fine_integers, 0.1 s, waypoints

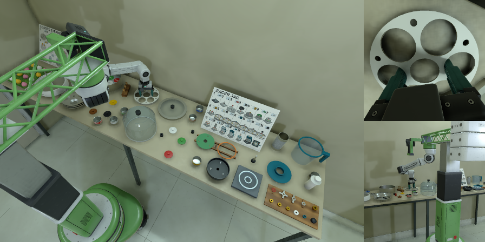R 803 57 838, 0 0 -100, 49 -87 0, 78. Base. Camera -126 -640 1977, 57 24 -79, 43 -90 4
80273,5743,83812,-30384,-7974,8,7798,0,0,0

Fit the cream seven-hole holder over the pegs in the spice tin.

80329,5842,86473,-30464,-7835,39,6600,-7,-2,2
